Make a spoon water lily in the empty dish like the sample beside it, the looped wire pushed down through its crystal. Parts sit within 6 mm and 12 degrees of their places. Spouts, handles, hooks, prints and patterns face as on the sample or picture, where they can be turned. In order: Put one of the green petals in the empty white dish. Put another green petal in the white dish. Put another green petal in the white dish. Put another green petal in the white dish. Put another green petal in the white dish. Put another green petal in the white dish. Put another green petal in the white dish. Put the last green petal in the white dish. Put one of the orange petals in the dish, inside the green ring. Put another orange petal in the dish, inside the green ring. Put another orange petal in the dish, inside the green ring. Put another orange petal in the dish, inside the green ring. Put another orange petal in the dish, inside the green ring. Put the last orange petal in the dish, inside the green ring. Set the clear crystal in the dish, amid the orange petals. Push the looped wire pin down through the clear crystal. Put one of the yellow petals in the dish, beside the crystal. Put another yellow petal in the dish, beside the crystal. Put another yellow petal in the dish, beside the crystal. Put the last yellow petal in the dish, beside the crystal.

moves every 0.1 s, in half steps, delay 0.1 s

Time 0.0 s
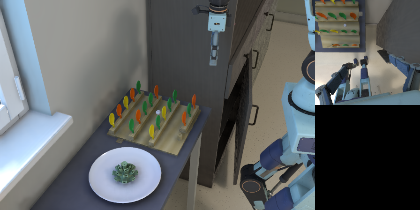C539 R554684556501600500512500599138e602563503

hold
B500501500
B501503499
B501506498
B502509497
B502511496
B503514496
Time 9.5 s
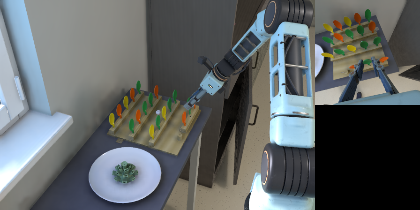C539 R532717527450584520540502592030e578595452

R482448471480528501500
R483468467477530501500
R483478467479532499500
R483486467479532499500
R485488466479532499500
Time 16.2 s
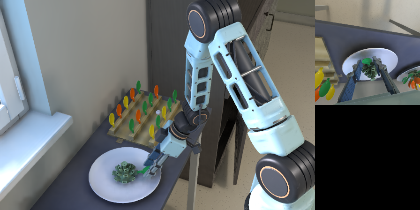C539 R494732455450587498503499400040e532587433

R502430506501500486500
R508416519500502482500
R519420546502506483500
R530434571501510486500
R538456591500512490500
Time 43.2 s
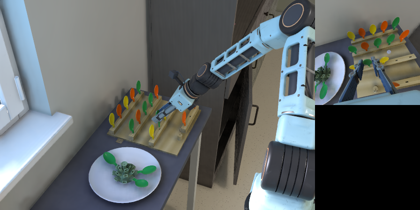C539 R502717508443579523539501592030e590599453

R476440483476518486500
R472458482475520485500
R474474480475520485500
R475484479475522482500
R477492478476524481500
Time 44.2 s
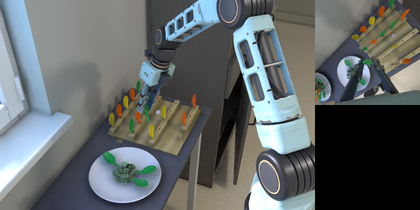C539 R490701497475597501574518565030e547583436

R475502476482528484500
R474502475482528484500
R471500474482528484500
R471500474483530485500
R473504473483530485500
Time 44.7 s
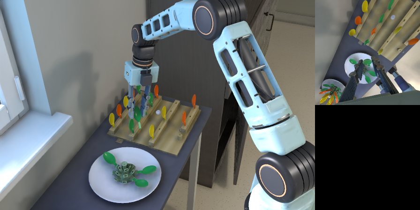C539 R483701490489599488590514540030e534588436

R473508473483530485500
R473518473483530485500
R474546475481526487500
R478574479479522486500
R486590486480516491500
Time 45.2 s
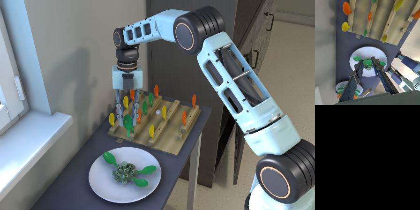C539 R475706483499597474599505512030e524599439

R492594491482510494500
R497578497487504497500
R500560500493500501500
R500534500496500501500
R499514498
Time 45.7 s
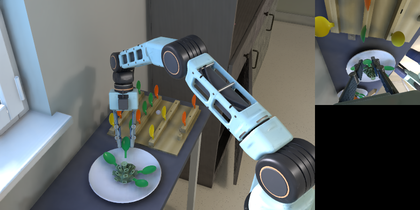C539 R473728481502592460600500503030e519621448

hold
R500500500
hold
hold
hold
R500502497498500501500
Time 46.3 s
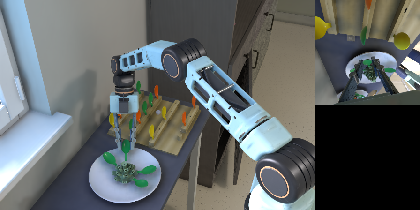C539 R473730480502591459600500503030e519623448

R502504493498502501500
R502506493
R499502493
R499504493
R499504493
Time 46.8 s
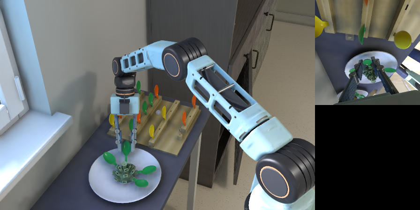C539 R473731479501591458600500502030e519622448

R500504490
R500504487
R501506486
R500506487
hold
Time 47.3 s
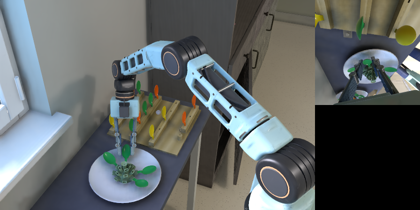C539 R473732476501591458600500502030e519621447

hold
hold
R500500500500500500510
hold
hold
R500500500
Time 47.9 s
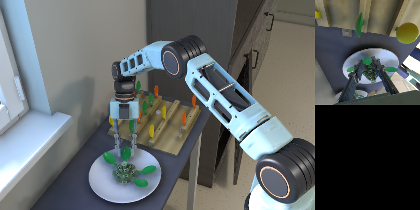C539 R473733475501591459600500502033e518620447

hold
hold
R500480500503500500500
R501456502507500499500
R502432506512504498500
R504420512516510497500
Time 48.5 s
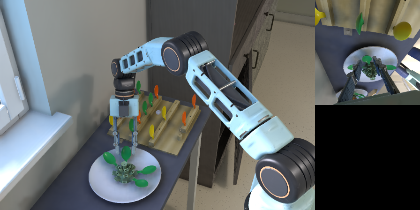C539 R473728475501592461600500502040e519615445

R511424522517520496500
R515440531516528497500
R519462539513534497500
R520474540512536498500
R519484539509534498500
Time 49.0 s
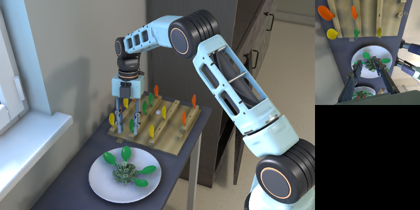C539 R476711481497597474599499485040e523599437

R518488542509536498500
R518494542507536499500
R520496540506536501500
R520498540507536502500
R519500539507536502500
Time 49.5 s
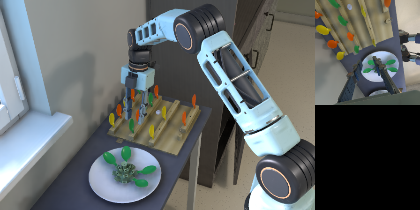C539 R482708493491598485586501449040e526596437

R517500540505536503500
R518500542504536505500
R520500540502536506500
R520500540502538506500
R519500539502536506500
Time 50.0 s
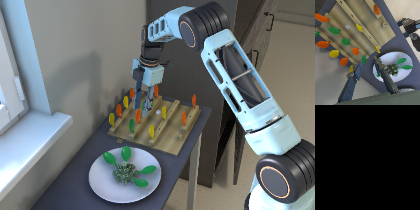C539 R487708505483598494563506423040e528595438

R517500540501536507500
R518500542502536509500
R520500540500536510500
R519498539500536510500
R520500540499534511500
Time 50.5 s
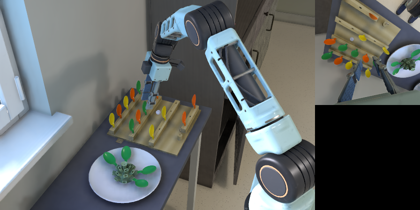C539 R492708516475597502532510406040e532596441

R517500540499534511500
R519500539497534513500
R516500539497534513500
R517502540496534514500
R517504540497534518500
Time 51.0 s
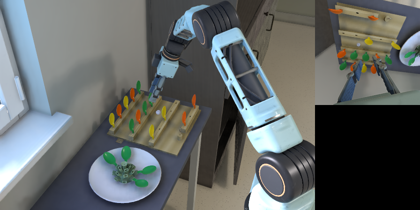C539 R497708527467594509498509400040e536598446

R516510539498532520500
R513518535499528521500
R507524533500524526500
R503534529501520530500
R499540521503514529500
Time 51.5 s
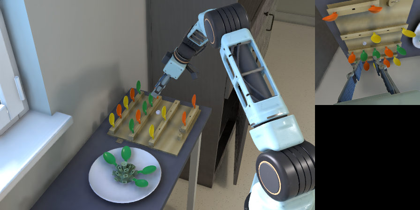C539 R500711537453586518469503405040e544602452

R497538515506508523500
R494530508508502519500
R496520501504500512500
R498508501502500506500
hold
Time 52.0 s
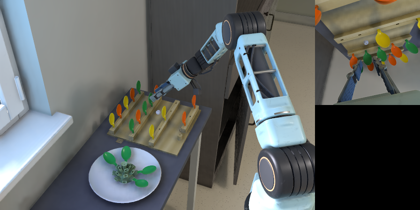C539 R500720541438574525462499407040e556609459

hold
hold
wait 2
R494508502
R485516504
R482522507
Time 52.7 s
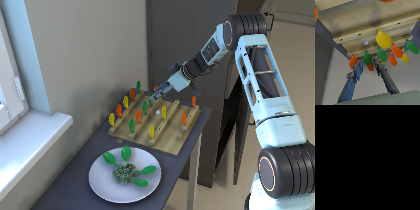C539 R499721541437574525462499407040e556610460

R482520507
R487518506
R488512507
R493510504
hold
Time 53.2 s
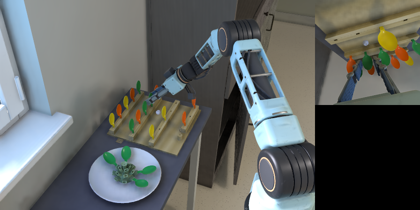C539 R494726543437574525462499407040e554615462

hold
R502498499500500500489
hold
hold
hold
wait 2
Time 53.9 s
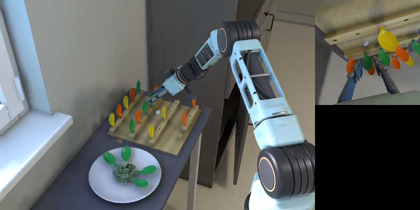C539 R494726543437574525462499407040e554615462

hold
hold
hold
hold
hold
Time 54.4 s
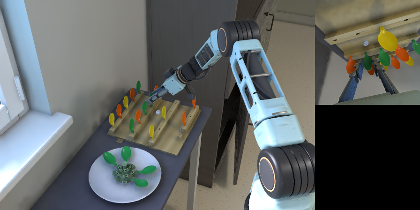C539 R494726543437574525462499407030e554615462

hold
R498480501
R496456501
R493432495500500497500
R490420485502496493500
R482420463503490485500
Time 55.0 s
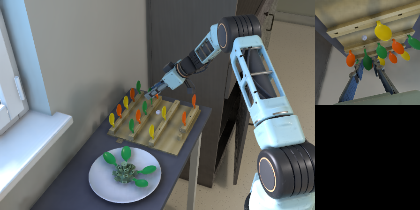C539 R494718542438574525462500407030e552609459

R475432441507486477500
R469454427507482471500
R470472422506480469500
R471488420503480469500
R473496419503478469500
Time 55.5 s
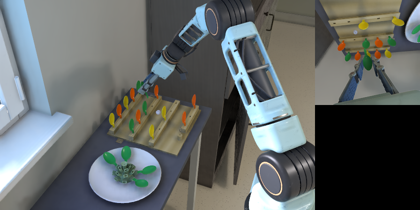C539 R487702526451584522477512404030e541591442

R471500420503478469500
R469500417504476471500
R469502414503476472500
R470502413502476470500
R469502412501474473500
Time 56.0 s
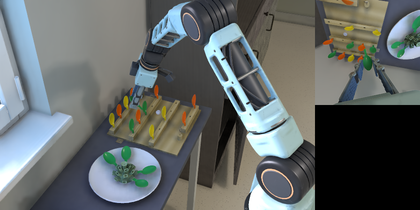C539 R480701504472594518502519402030e527584425

R468502410501472473500
R468502407500472474500
R466502404500472474500
R466502404501472476500
R466500404501472479500
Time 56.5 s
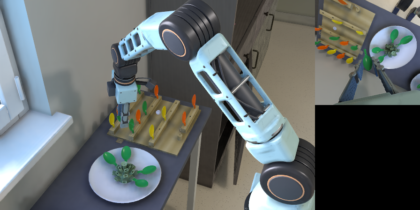C539 R471701479492599515532517407030e517583408

R465500400499470480500
R465502400498470478500
R464512403499470477500
R467526406501470479500
R470550416502474480500
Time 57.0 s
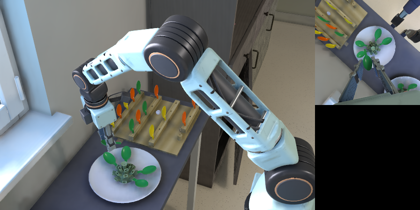C539 R462702452508598516559508420030e510584392

R476570432503480482500
R483586454505488483500
R491588474506492488500
R496576488505496491500
R497556497503498495500
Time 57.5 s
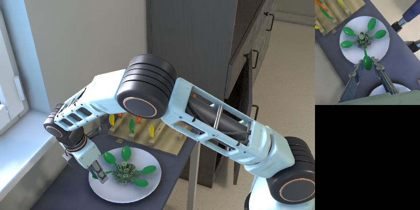C539 R456721436522595522573499431030e497599382

R500534500503500497500
R501514502
R500502500
hold
hold
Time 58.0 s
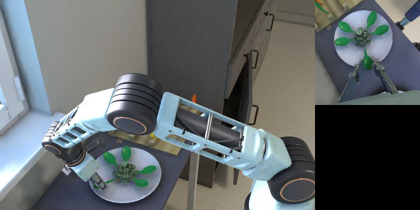C539 R456730435524594524573499431030e493605381

hold
hold
R504502505498498501500
R506504508497498503500
R509504508
R506504508
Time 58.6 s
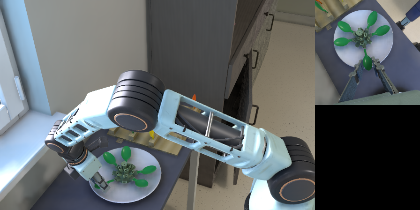C539 R457730436523594523573499432030e493605382

R505504506
R505504506
R508504506
R509504508
R509506511
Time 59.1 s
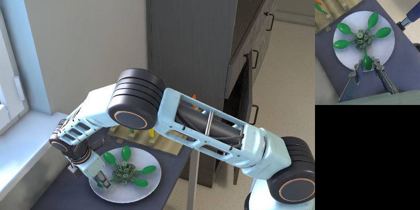C539 R459731438523595523573499432030e494604383

R508506509e503496513
R507504505e502496509
hold
hold
hold
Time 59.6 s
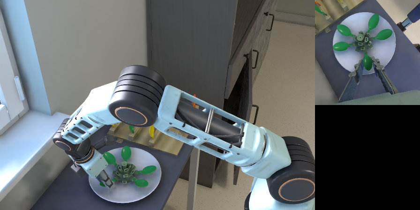C539 R461732440523595523573499432030e494604385

R500500500500500500511
hold
hold
hold
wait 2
R500480500500500503500
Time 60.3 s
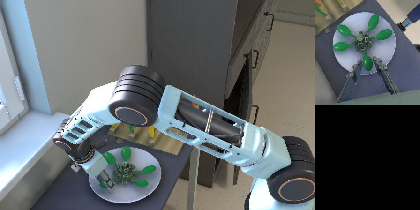C539 R461732440523595523573499432041e494604385

R500458503497500505500
R504434507494502508500
R507420515493506511500
R516420536494514515500
R525434559495522519500
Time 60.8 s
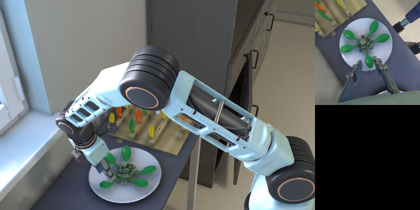C539 R461719441517597519572501431041e501593387

R531456573496528521500
R533474576496530521500
R533486579498530520500
R536494582500532518500
R534498580500532518500
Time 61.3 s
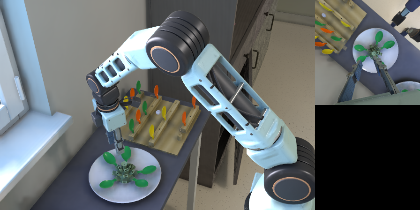C539 R468708458504599514554510416041e513583399

R535500577500530518500
R535500577498530520500
R535500577498530520500
R534500580498530520500
R533500579496530521500
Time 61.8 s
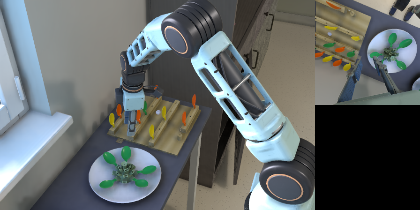C539 R479708482488598513521516404041e520583413

R535498577496528521500
R535498577496528521500
R533498579496530521500
R533502576495530522500
R532504574495528525500
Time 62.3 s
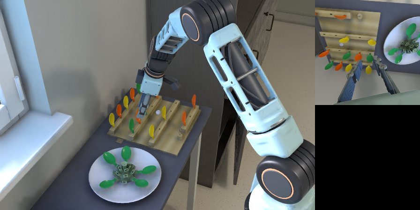C539 R488707504473595515490513401041e529586429

R528508573496524527500
R523518564497522528500
R516526554498518530500
R508536545502514532500e576536562
R502542532507508531500e582540560
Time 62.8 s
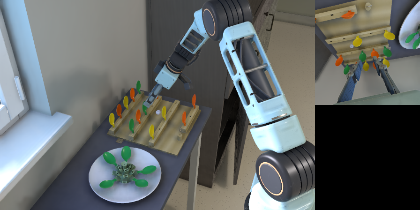C539 R494710521456588518468503405041e543593445

R498540517507504525500
R495532507507502518500
R493518501504500512500
R497508500
hold
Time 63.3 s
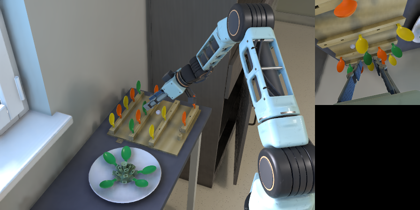C539 R494720527438574525462499408041e559601456

hold
hold
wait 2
R491508502
R485516504
R482520507
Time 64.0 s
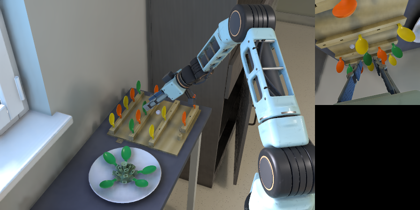C539 R493721527437574525462499407041e559603457

R484520505
R484518505501500502500
R487514506
R495508504
hold
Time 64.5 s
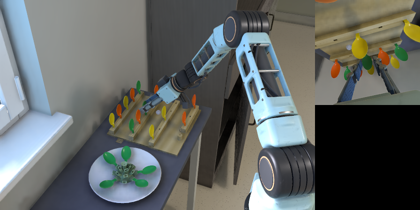C539 R489726529437573525462499407041e557608459

R500500500
R500500500500500500489
hold
hold
hold
